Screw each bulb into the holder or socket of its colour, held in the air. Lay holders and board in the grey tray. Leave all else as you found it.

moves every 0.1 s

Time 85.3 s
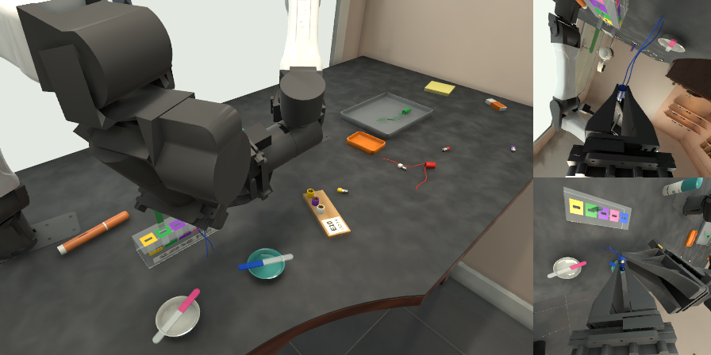C538 R475580337527585545545447572009 L473582339417515447555523420013

R501500500517557531500
R501500500517556531500
R500500499517557531500
R500500499517556530500
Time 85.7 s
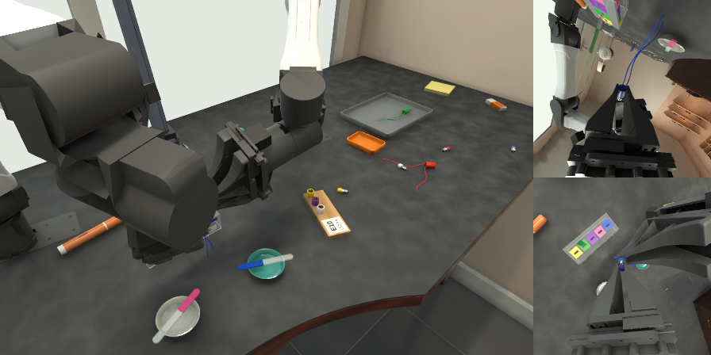C538 R475580337526585545594468506009 L473583339417515447556524420013

R500501499517556530500
R500501499517556530500
R500501499516556530500
R500501499516553529500
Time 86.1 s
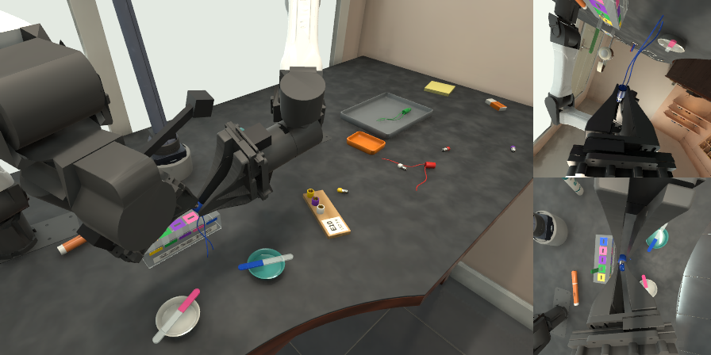C538 R475579337527585546577510437009 L473583339417516447556524420013

R499501498511536520500
hold
hold
hold
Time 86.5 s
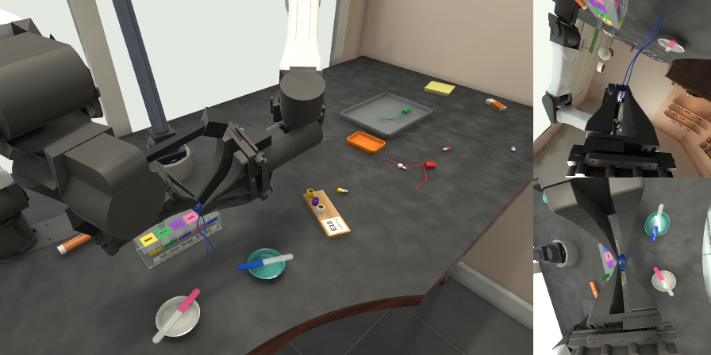C538 R476579336527585546560523423009 L473583339417516447556524420013

R498501500499500501514
hold
R499501499
hold
R499501500496490495500
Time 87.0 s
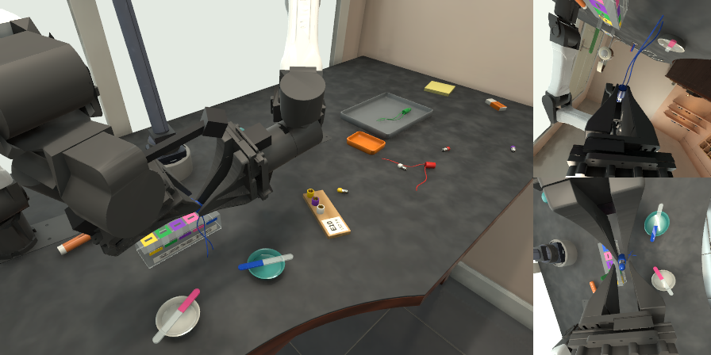C538 R475579336526585546560523423023 L473583339417516447556524420013

R498501500491471485500
R498501500486454476500
R499501500483447472500
R499501500483445471500
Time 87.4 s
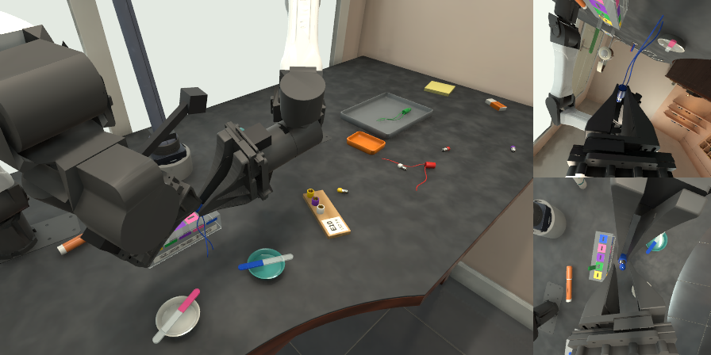C538 R475580337526585545591493460023 L473583339417516447556524420013

R499501499483445471500
R499501500483445471500
R500500500483445470500
R500501500483445470500
